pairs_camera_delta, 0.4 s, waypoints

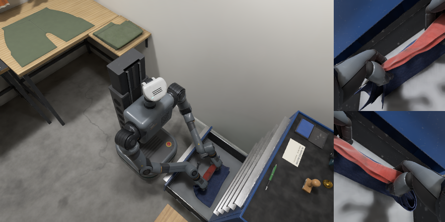R 272 567 1585, 3 51 86, 77 54 -35, 1, tips 17 44 121, 25 61 125, 6 61 126, -13 51 119. L 380 458 1662, -5 60 80, -77 -53 35, 3, tips 17 -42 122, 25 -62 125, 6 -62 124, -14 -58 121. Base. Camera 1880, 6 -53 -85

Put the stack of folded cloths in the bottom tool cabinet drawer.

R: position x=-8 y=+2 z=+6 rotation rx=+1.5 ry=-1.6 rz=+1.1 grip=-1 thumb thumb_x=+5 thumb_y=+26 thumb_z=-15 index index_x=-2 index_y=-23 index_z=-10 middle middle_x=+0 middle_y=-14 middle_z=-7 ring ring_x=+0 ring_y=+0 ring_z=+0 | L: position x=-8 y=+2 z=+6 rotation rx=+1.5 ry=-1.6 rz=+1.1 grip=-3 thumb thumb_x=+5 thumb_y=-30 thumb_z=-16 index index_x=-2 index_y=+22 index_z=-10 middle middle_x=+0 middle_y=+10 middle_z=-5 ring ring_x=+0 ring_y=+2 ring_z=-1 | base forward=+0 left=+0 turn_left=+0.0
